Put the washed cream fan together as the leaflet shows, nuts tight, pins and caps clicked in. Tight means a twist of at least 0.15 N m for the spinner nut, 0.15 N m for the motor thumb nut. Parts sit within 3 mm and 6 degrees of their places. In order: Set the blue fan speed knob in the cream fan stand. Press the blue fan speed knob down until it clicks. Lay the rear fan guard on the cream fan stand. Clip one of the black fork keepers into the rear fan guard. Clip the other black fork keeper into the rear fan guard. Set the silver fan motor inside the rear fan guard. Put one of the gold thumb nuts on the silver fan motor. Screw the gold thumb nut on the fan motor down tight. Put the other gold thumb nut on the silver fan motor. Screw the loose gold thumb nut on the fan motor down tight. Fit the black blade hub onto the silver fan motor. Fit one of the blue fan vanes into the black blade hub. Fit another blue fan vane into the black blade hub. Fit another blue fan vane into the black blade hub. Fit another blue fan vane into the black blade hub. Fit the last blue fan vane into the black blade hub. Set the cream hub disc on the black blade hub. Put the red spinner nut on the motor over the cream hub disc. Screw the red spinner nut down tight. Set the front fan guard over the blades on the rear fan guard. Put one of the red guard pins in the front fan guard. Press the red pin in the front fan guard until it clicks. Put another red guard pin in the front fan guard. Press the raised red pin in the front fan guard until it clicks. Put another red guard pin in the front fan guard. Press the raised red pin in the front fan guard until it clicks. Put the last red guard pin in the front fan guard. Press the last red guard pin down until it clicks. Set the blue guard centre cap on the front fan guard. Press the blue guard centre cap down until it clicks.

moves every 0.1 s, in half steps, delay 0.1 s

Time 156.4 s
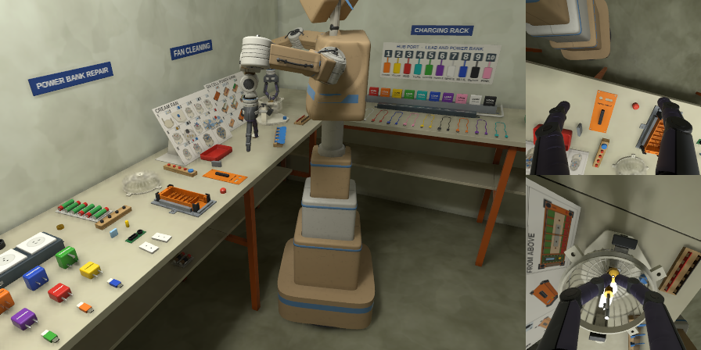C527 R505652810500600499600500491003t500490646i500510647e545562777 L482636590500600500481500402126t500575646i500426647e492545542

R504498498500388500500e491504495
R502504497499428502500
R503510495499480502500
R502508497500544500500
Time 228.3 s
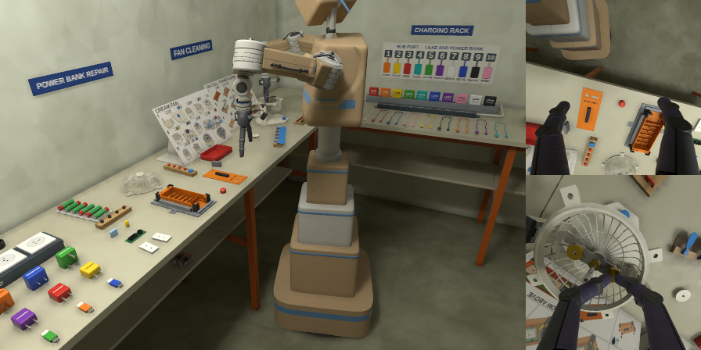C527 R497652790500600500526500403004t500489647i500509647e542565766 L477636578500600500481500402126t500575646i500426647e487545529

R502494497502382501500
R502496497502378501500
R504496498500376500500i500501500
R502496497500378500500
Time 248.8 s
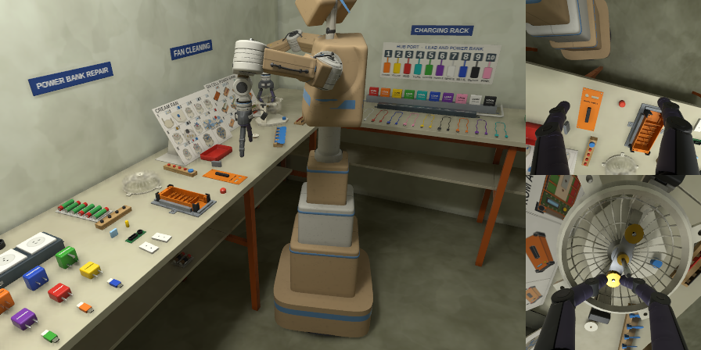C527 R497656790500600500600500499016t500484644i500516645e542564766 L477636577500600500481500402126t500575646i500426647e487546529

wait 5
R502496497503512499500
R502498497503524499500
R502498497500530500500
R504498498500528500500
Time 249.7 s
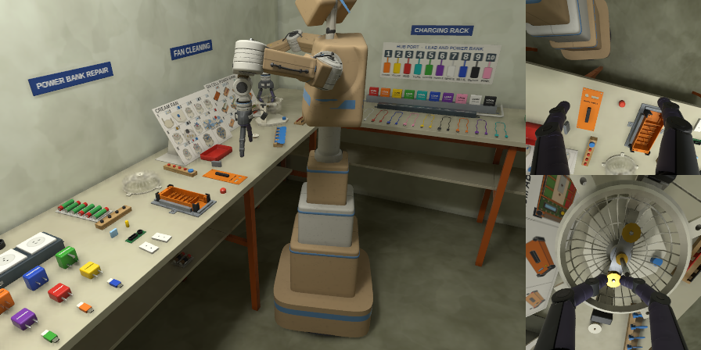C527 R497656790500600501600500491015t500484644i500516645e542564766 L477636577500600500481500402126t500575646i500426647e487546529

R504498498500518500500
hold
hold
R502498497500512500500
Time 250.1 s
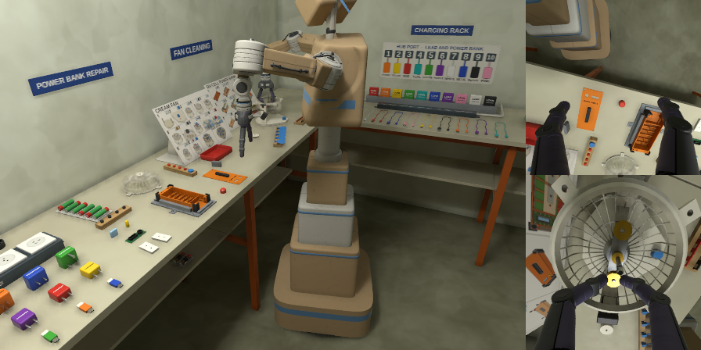C527 R497656790500600500597500477015t500484644i500516645e541565766 L477636577500600500481500402126t500575646i500426647e487546529

R502498497500524500500
R502498497500530500500
R504498498500528500500
R504498498500518500500
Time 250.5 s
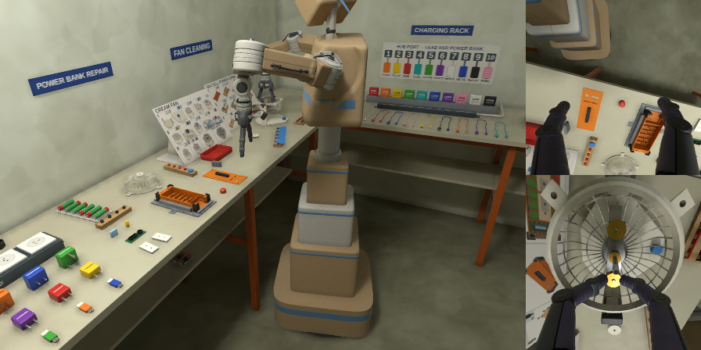C527 R497656790500600500593500464015t500484644i500516645e541565766 L477636577500600500481500402126t500575646i500426647e487546529

hold
hold
R502498497500512500500
R502498497499524502500
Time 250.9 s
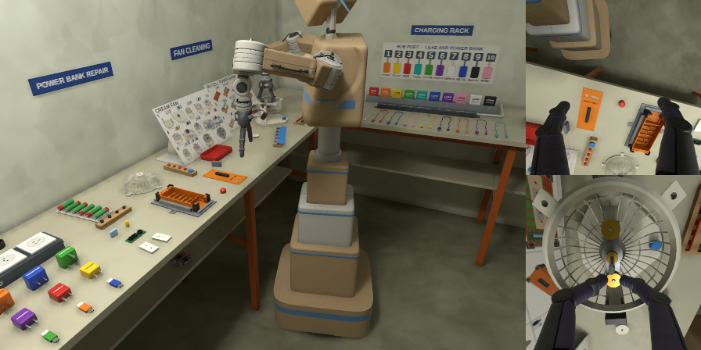C527 R497656790500600500590500457015t500484644i500516645e541565766 L477636577500600500481500402126t500575646i500426647e487546529

R502498497499530502500
R504498498500530500500
R504498498500520500500
hold
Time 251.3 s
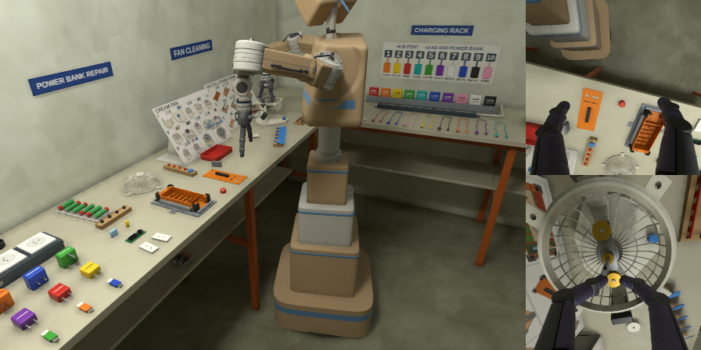C527 R497656790500600500582500443015t500484644i500516645e542566766 L477636577500600500481500402126t500575646i500426647e487546529

R502498497
hold
R502498497500502500500
R502498497502512501500
R502498497503520499500
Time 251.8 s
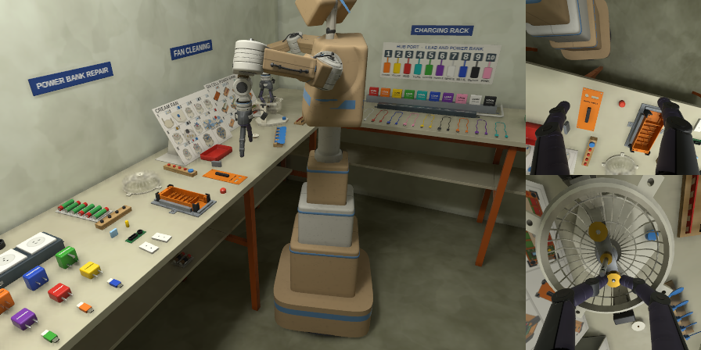C527 R497656790500600500578500438015t500484644i500516645e542566766 L477636577500600500481500402126t500575646i500426647e487546529

R502498497500516500500
R502498497500508500500
hold
hold
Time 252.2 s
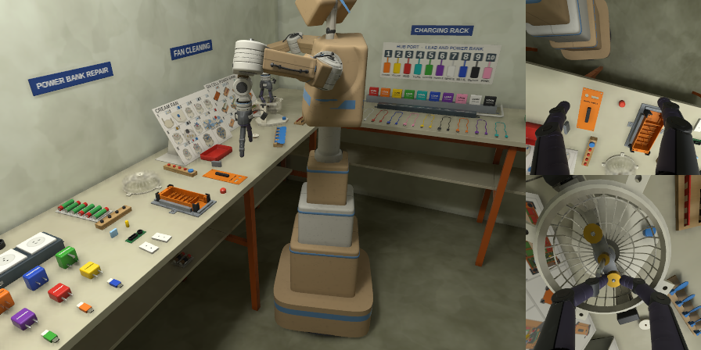C527 R497656790500600500572500430015t500484644i500516645e542567766 L477636577500600500481500402126t500575646i500426647e487546529

Rt500522490i500467482
Rt500508497i500488495
Rt500499500i500501500
Rt500497500i500503500
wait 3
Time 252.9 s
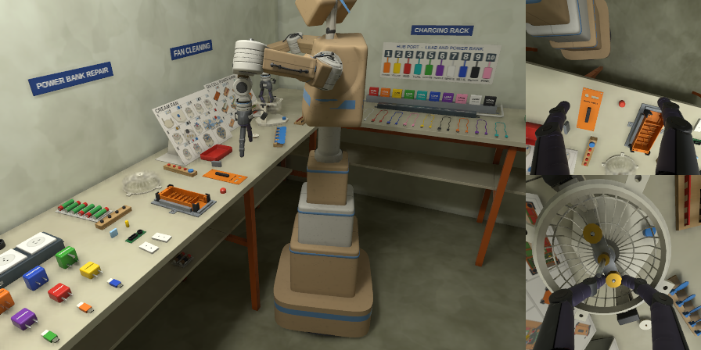C527 R497656790500600500572500430021t500481644i500519645e542567766 L477636578500600500481500402126t500575646i500426647e487546529

R502494497t500501500
hold
hold
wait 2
R504494498500458500500
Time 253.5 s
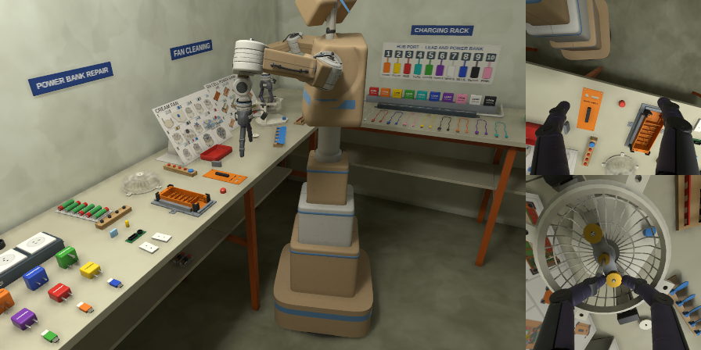C527 R497656790500600500572500430021t500481644i500519645e542567766 L477636578500600500481500402126t500575646i500426647e487546529

R504494498500414500500
R503494495500394500500
R503494495500400500500t500502500i500495499
R502496497500438500500t500514495i500477491e490490494
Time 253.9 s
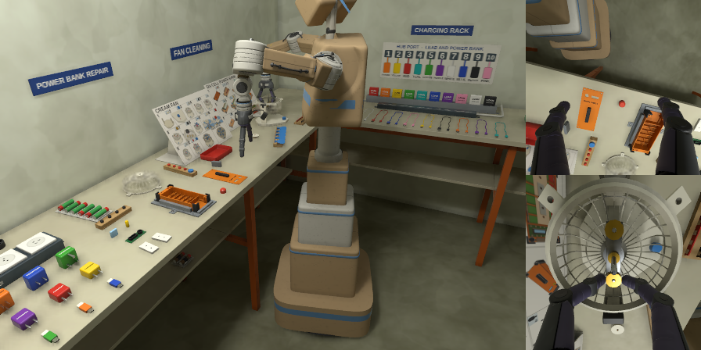C527 R497656790500600500593500463022t500481645i500520645e542565766 L477636577500600500481500402126t500575646i500426647e487546529

R504496498500476500500t500525488i500463480
Rt500528485i500461476
Rt500529484i500461475
Ri500461476
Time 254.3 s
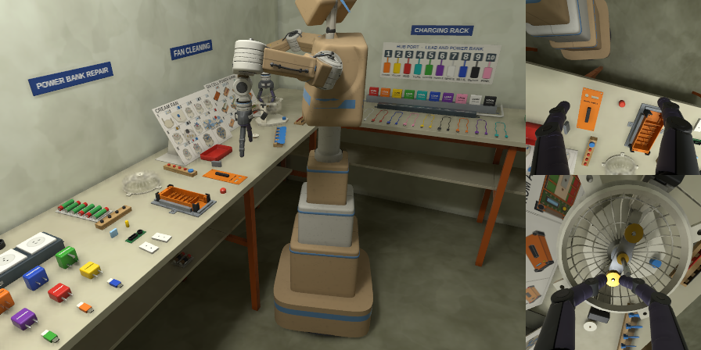C527 R497656789500600500600500499015t500483644i500515644e541564766 L477636577500600500481500402126t500575646i500426647e487545529

hold
R504500498t500526486
hold
R501504498500498500500
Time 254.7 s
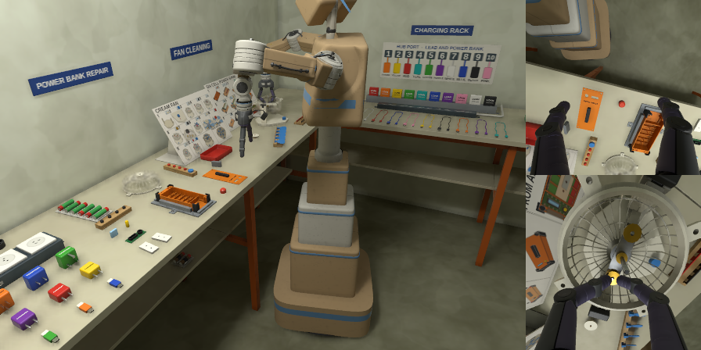C527 R497655789500600500600500499006t500489642i500512643e541563766 L477636577500600500481500402126t500575646i500426647e487545529

hold
hold
R501506498500512500500
R501506498500524500500
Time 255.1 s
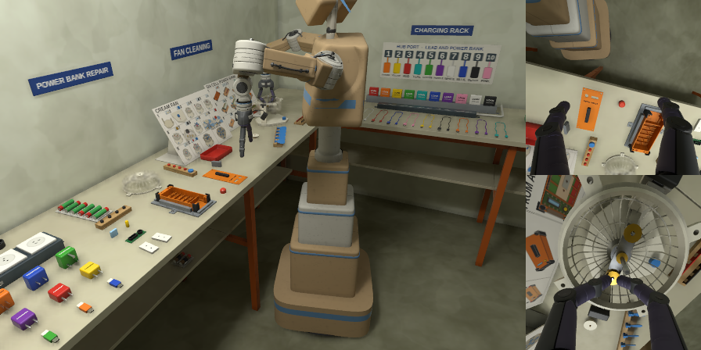C527 R497655789500600500600500499006t500489642i500512644e541563766 L477636577500600500481500402126t500575646i500426647e487545529

R501506498502530501500
R501508498502528501500
R503508499500520500500
hold
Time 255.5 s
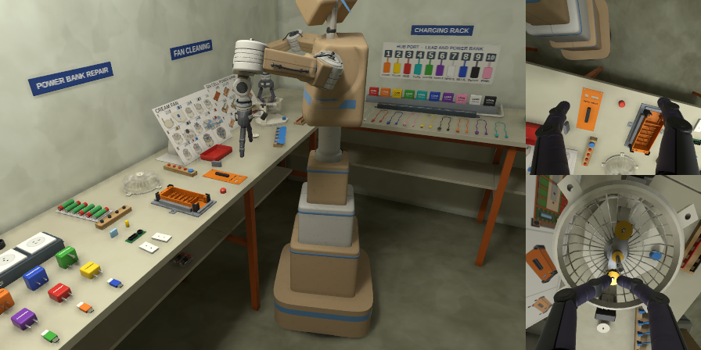C527 R497655789500600500598500480006t500489642i500512644e541564766 L477636577500600500481500402126t500575646i500426647e487545529

hold
R503508499500512500500
R503508499499526502500
R503508499499532502500
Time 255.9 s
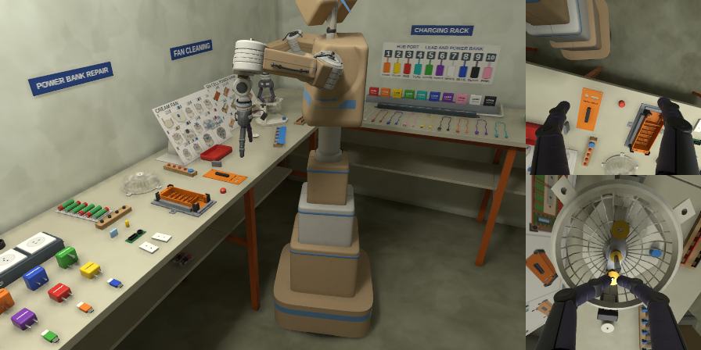C527 R497655789500600500596500473006t500489642i500512644e541564766 L477636577500600500481500402126t500575646i500426647e487545529

R503508499500530500500
R501508498500520500500
hold
hold
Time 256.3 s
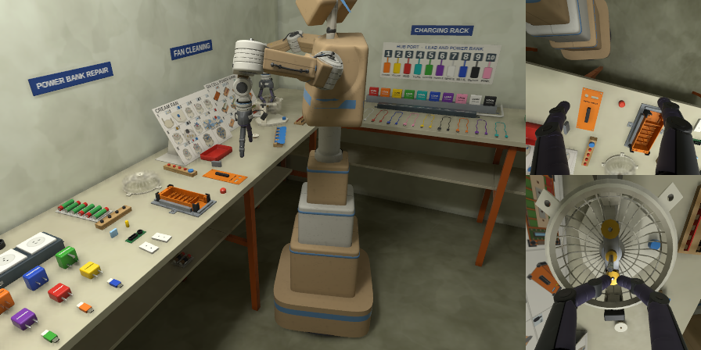C527 R497655789500600500591500458006t500489642i500512644e542565766 L477636577500600500481500402126t500575646i500426647e487545529

R503508499500508500500
R503508499503516499500
R503508499503518499500
R503508499500518500500
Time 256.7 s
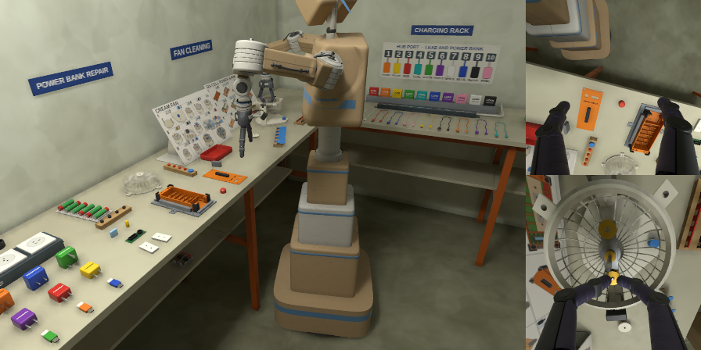C527 R497655789500600500589500453007t500489642i500512644e542565766 L477636577500600500481500402126t500575646i500426647e487545529

R503508499500512500500
hold
hold
R503498499500500500500
hold
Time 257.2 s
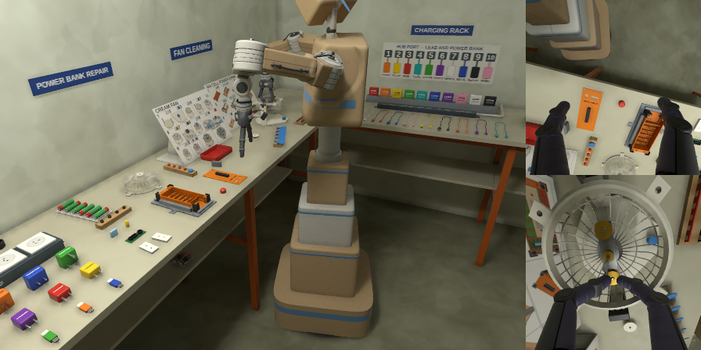C527 R497655789500600501585501447007t500489642i500512644e542565766 L477636577500600500481500402126t500575646i500426647e487545529

hold
hold
R504496498500500500500
hold
hold
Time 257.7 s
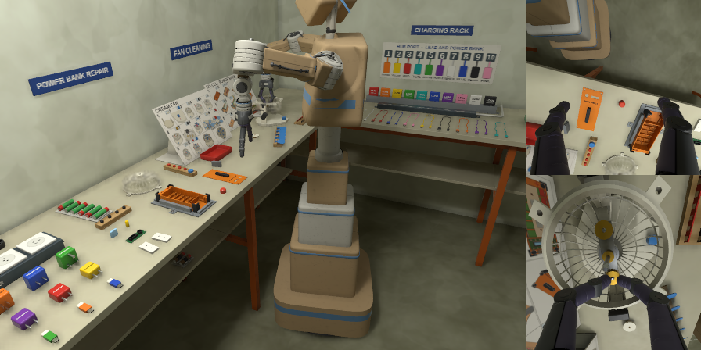C527 R497655789500600500585500448007t500489642i500512644e542565766 L477636577500600500481500402126t500575646i500426647e487545529

hold
hold
R502500497t500519490i500469481
R501504498500504500500t500506497i500485493
R501506498t500492502i500505501
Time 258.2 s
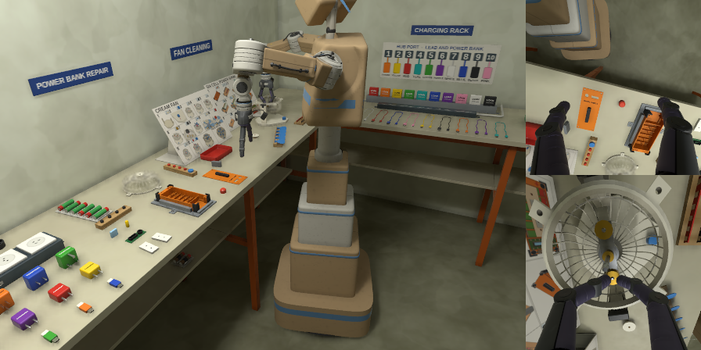C527 R497655789500600500585500448007t500489643i500512644e542565766 L477636577500600500481500402126t500575646i500426647e487545529

Rt500487504i500512503
Rt500485504i500514503
Rt500484505i500515503
Rt500482505i500506501
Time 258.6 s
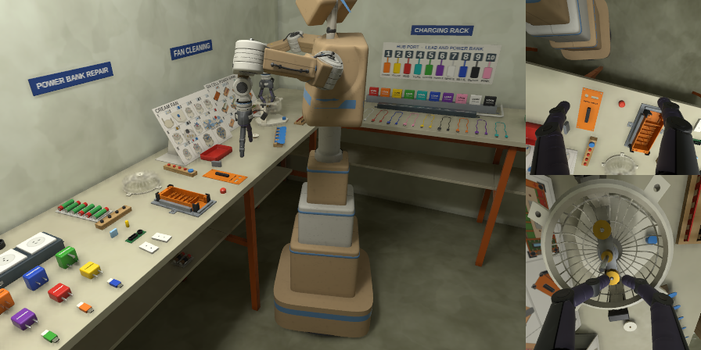C527 R497655789500600500584500446019t500487642i500522646e542565766 L477636577500600500481500402126t500575646i500426647e487545529

Rt500481505i500501500
Rt500495501i500498500
Rt500504500
R505492496t500507499i500498500
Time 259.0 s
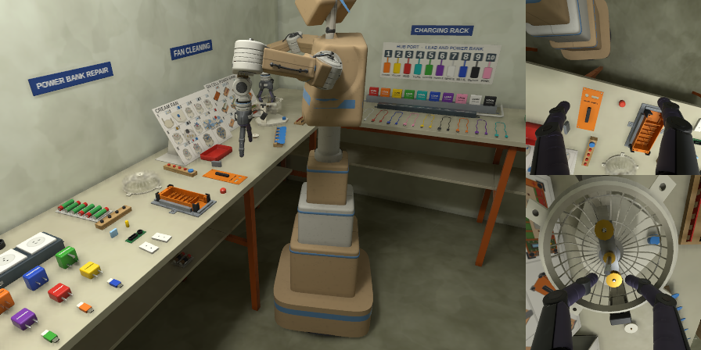C527 R497656790500600500584500446039t500469647i500525647e541566766 L477636578500600500481500402126t500575646i500426647e487545529

hold
R502494497
R502494497
R502494497500492500500
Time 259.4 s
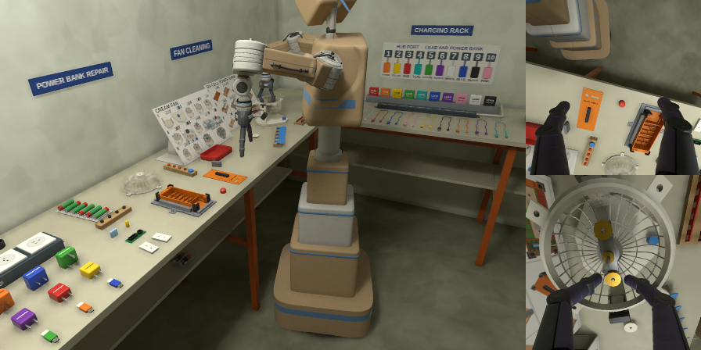C527 R497656790500600500584500446031t500475646i500524647e542566766 L477636577500600500481500402126t500575646i500426647e487545529

R504496498500476500500
R502498497500466500500
R502498497500462500500
R502498497500462500500
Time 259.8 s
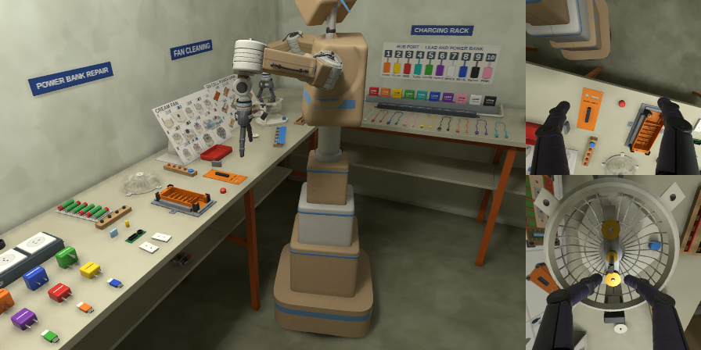C527 R497656790500600500592500462031t500475646i500523647e542565766 L477636577500600500481500402126t500575646i500426647e487545529

R502498497500462500500
R502498497500470500500
hold
hold
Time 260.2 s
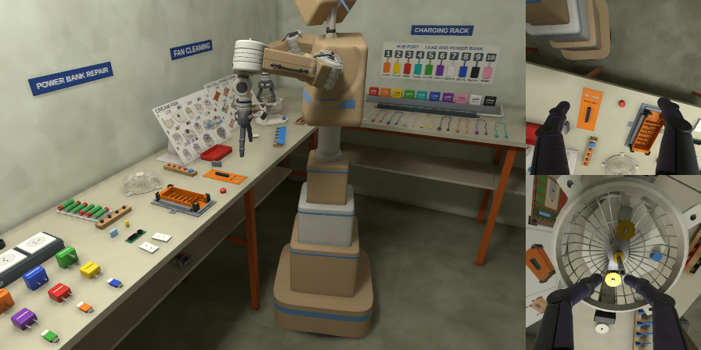C527 R497656790501600500599499484031t500475646i500523647e541565766 L477636577500600500481500402126t500575646i500426647e487545529

Rt500501500i500499500
Rt500509500i500492500
R504496498501500503500t500509497i500487496
R503496499t500504500i500496500
Rt500504499i500495499
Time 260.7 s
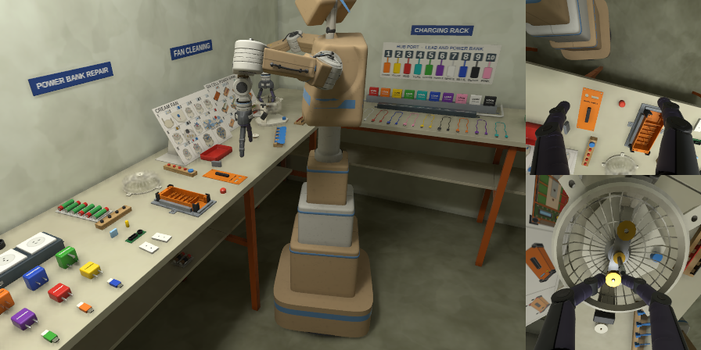C527 R497656790500600500599500484020t500481646i500518646e542565766 L477636577500600500481500402126t500575646i500426647e487545529

Rt500517494i500479491
Rt500528486i500462478
R502496497t500532482i500457471
Ri500457472
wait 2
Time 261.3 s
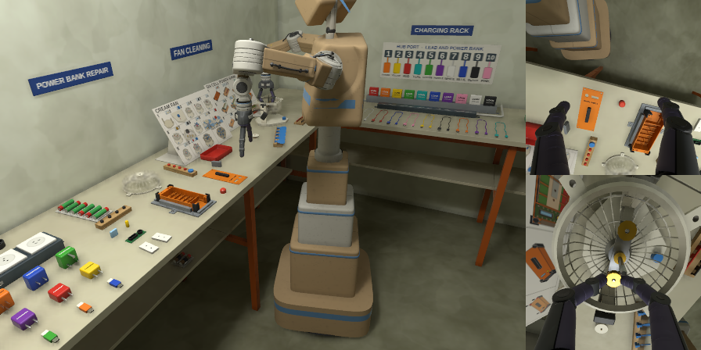C527 R497656790499600500599500484017t500484645i500517646e542565766 L477636577500600500481500402126t500575646i500426647e487545529

hold
hold
Rt500523489i500465481
Rt500508497i500487496
Rt500488504i500515505
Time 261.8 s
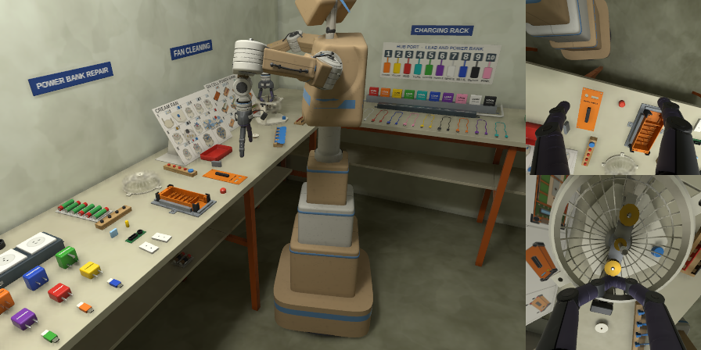C527 R497656790499600500599501484000t500493641i500504641e542565766 L477636577500600500481500402126t500575646i500426647e487545529

Rt500485504i500518505
Ri500516504
Ri500509502
Rt500496501
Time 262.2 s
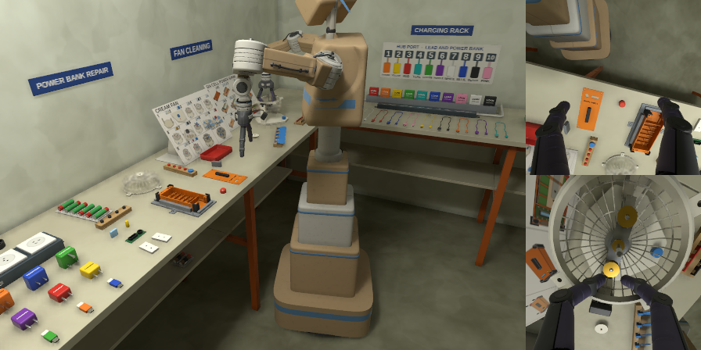C527 R497656790499600500599501484023t500480645i500520646e542565766 L477636578500600500481500402126t500575646i500426647e487545529

Ri500503501
Rt500497501
hold
Ri500503500
R502496497500506500500t500497500
R502498497501512498500
R502498497501516498500
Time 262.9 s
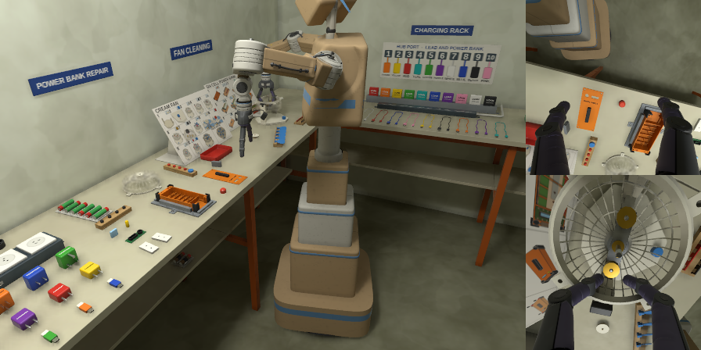C527 R497656790499600500598501482028t500477646i500522646e542565766 L477636578500600500481500402126t500575646i500426647e487545529

R503498495501516498500t500498501
hold
hold
hold
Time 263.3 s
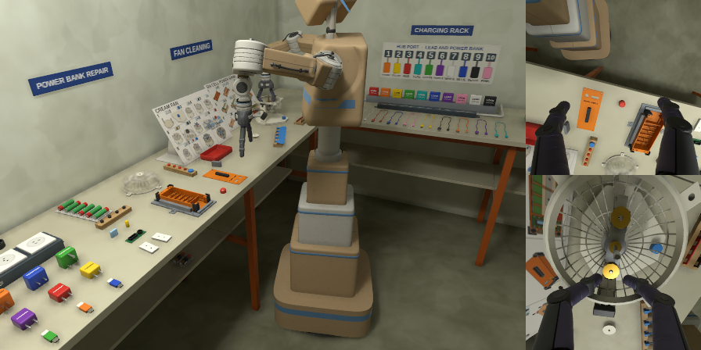C527 R497656790500600500596500474030t500475646i500522646e541565766 L477636577500600500481500402126t500575646i500426647e487545529

Rt500501500
Ri500503501
hold
hold
Rt500501499
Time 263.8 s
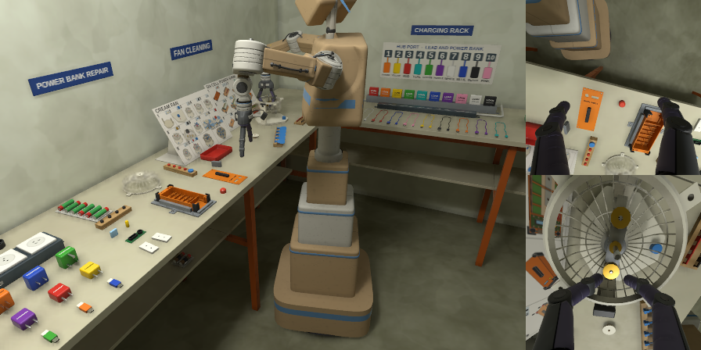C527 R497656790500600500596500474030t500476646i500523647e541565766 L477636578500600500481500402126t500575646i500426647e487545529

Rt500502499i500501500
Rt500506500i500495500
Rt500504500
Rt500504501i500495500
Rt500505500i500494500
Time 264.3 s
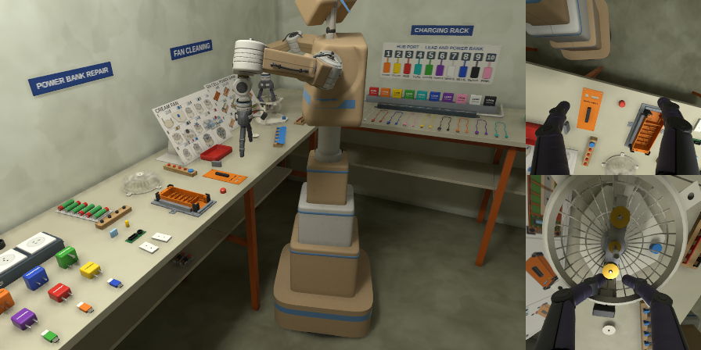C527 R497656790500600500596500474023t500481646i500520647e541565766 L477636577500600500481500402126t500575646i500426647e487545529

Rt500505500i500494500
Rt500507497i500490496
Rt500518491i500475487
Rt500526485i500466477
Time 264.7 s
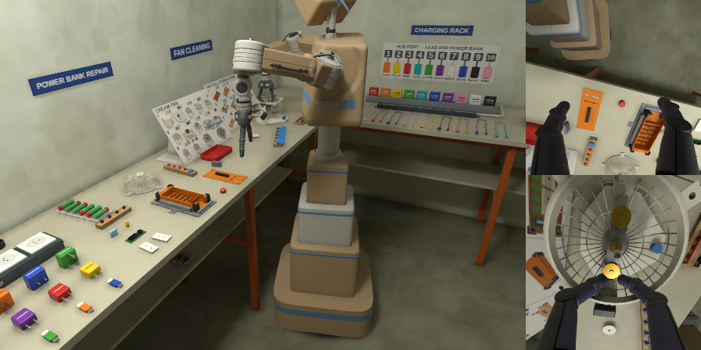C527 R497656790500600500596500474013t500484646i500514646e541565766 L477636577500600500481500402126t500575646i500426647e487545529

Rt500521489i500474484
Rt500510496i500489495
Rt500508497i500492497
Rt500493503i500511506
Rt500498501i500504503
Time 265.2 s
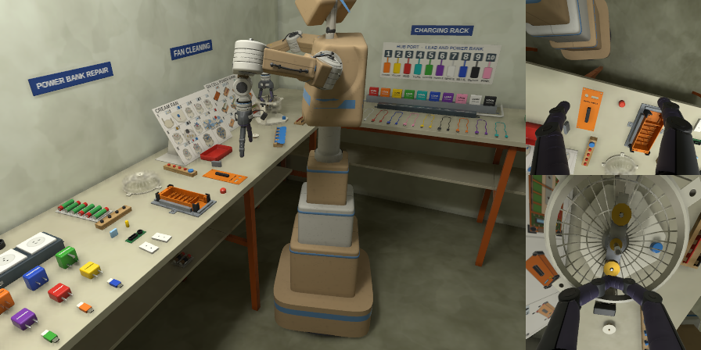C527 R497656789500600500596500474000t500493643i500501640e541565766 L477636577500600500481500402126t500575646i500426647e487545529

Rt500502500i500499501
Rt500503500i500498500
Rt500494503i500508503
Rt500493503
Rt500493503
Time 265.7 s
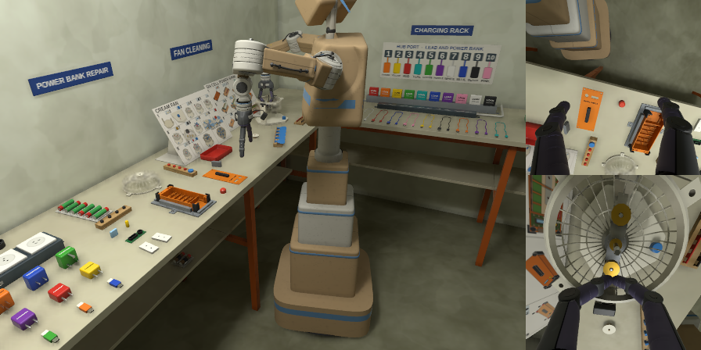C527 R497656789500600500596500474000t500491644i500505644e541565766 L477636577500600500481500402126t500575646i500426647e487545529

Rt500495501
hold
R502496497500504500500t500499500
R502496497500514500500t500501500
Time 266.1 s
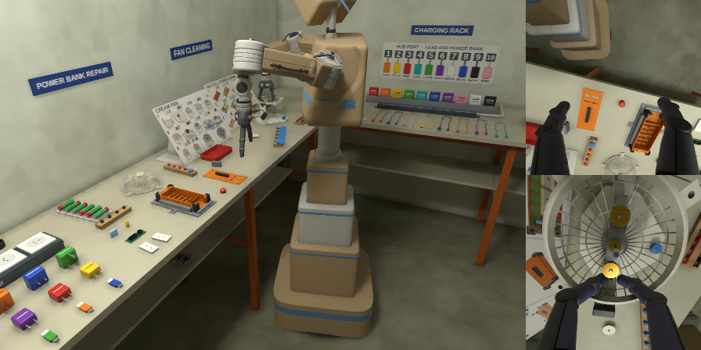C527 R497656790500600500596500474013t500483647i500513646e541565766 L477636577500600500481500402126t500575646i500426647e487545529

R502498497500522500500
R502498497499526502500t500502499
R504498498499522502500t500503499
R505498496500514500500
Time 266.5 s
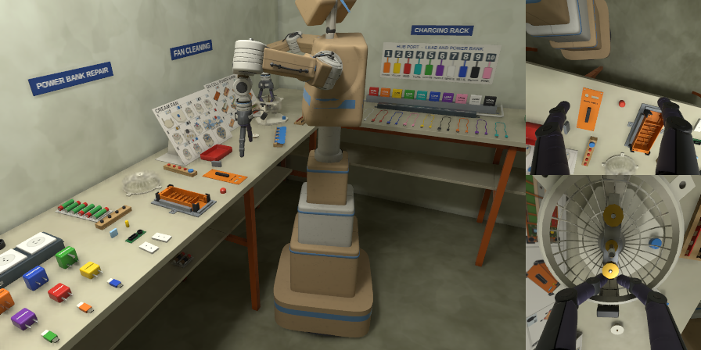C527 R497656790500600500592500461012t500484647i500512646e541566766 L477636577500600500481500402126t500575646i500426647e487545529

Rt500503499i500502501
hold
Rt500503499i500503501
Ri500503501
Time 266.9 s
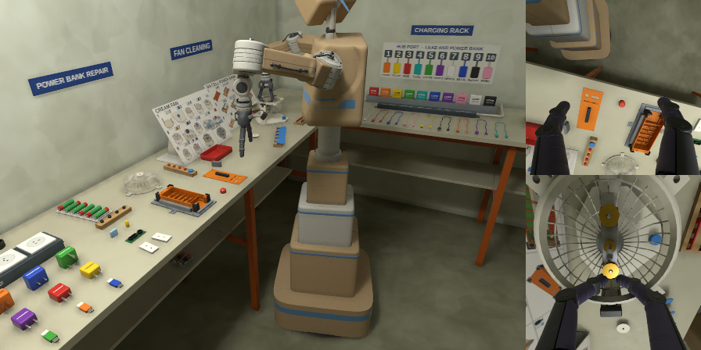C527 R497656790500600499590500456010t500485646i500512646e541566766 L477636577500600500481500402126t500575646i500426647e487545529

R506496497503500499500t500503499i500504501
R506490497503496499500t500504499
R505484496501494498500
R505482496500494500500i500503501
R504482498500492500500
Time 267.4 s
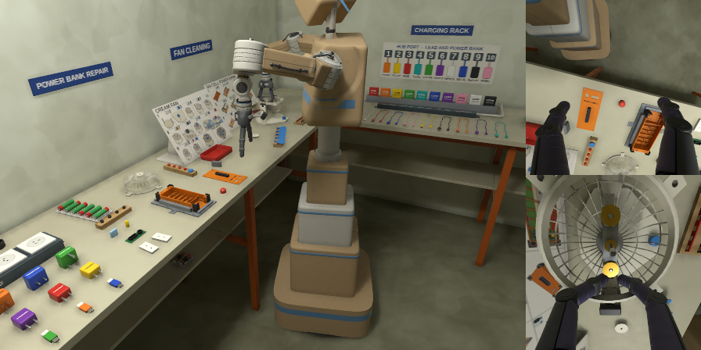C527 R497655790500600500591500459012t500485646i500514647e542565766 L477636578500600500481500402126t500575646i500426647e487545529

R501482498500492500500i500501500
R500486500500492500500t500490500i500510499
R501492503502490501500t500489500i500508499
R502496504503488499500t500490500
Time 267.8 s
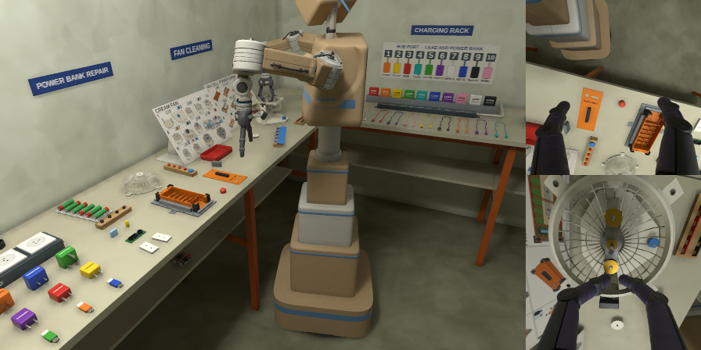C527 R497652790500600499593500464013t500487646i500517647e542564766 L477636578500600500481500402126t500575646i500426647e487545529

R503498506501488498500
R503498506500490500500
R503498506502490501500
R503498506502490501500
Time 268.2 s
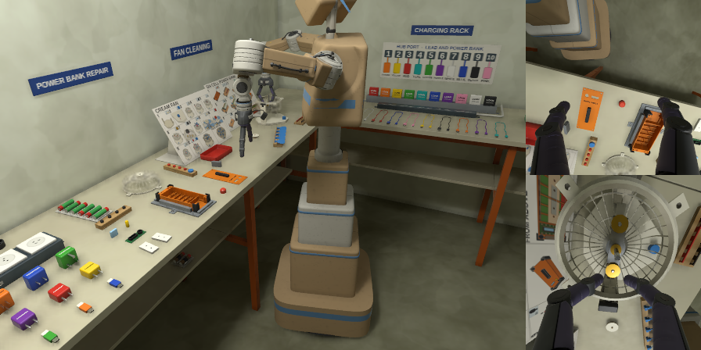C527 R497652792500600500596500471029t500477646i500523646e540564765 L477636577500600500481500402126t500575646i500426647e487545529

R503498506500490500500
R502498504500492500500
hold
hold
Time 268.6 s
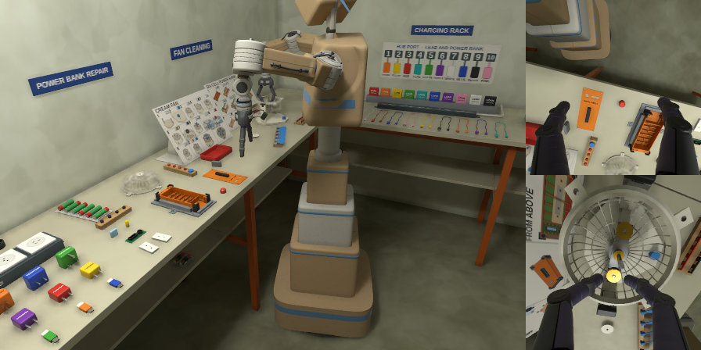C527 R497653794500600500598500478030t500477646i500523646e539564765 L477636577500600500481500402126t500575646i500426647e487545529

Ri500499500
R505502496t500503500i500495499
R505510496t500500501i500499500
R504514498500498500500t500506499i500491498
R504510498t500499500i500502500
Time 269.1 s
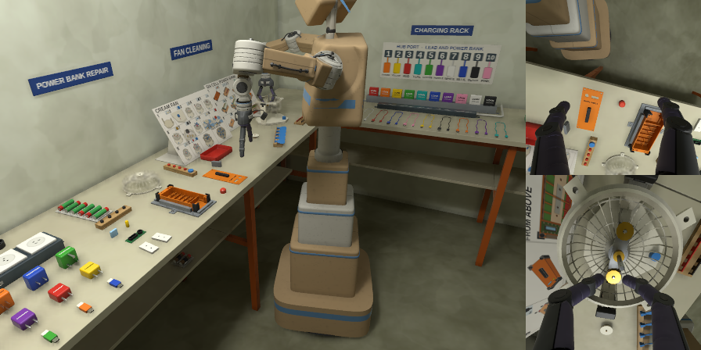C527 R497654794500600500598500479026t500478646i500521646e540565765 L477636577500600500481500402126t500575646i500426647e487545529

R504506498i500502501
Rt500497501i500504501
hold
Ri500501500
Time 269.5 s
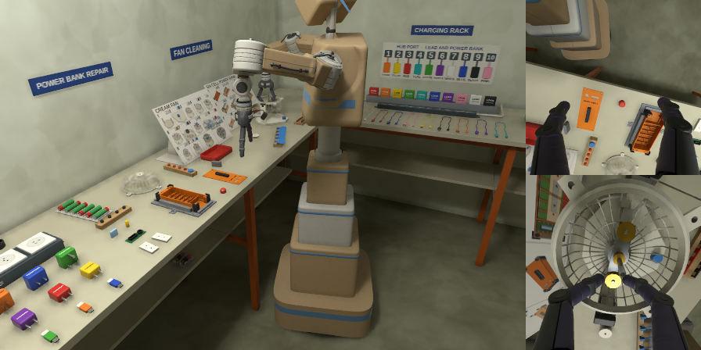C527 R497656794500600500598500479027t500478646i500522647e539566765 L477636577500600500481500402126t500575646i500426647e487545529

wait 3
R503496495t500506500i500495500
hold
Rt500506500i500495500
Rt500500499i500498500
